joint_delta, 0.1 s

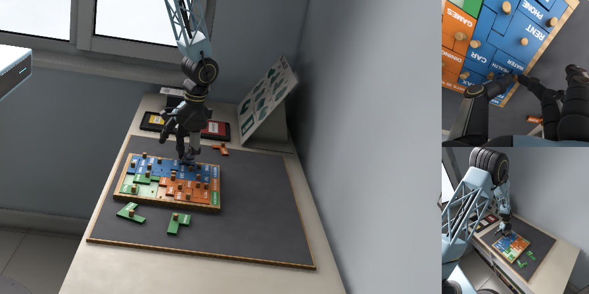R joints -9 47 13 109 -15 26 -86, 635 222 58, -3 4 -100, -46 89 6, 9, tips 0 -17 176, 30 105 171, 0 15 178, -30 105 171. Torso joints 579. Base. Camera 622 -1199 706, 8 92 -39, 99 -2 15

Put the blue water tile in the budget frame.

R499502499499499498501491t500501500i500500500m500498500r500500500 B500500500
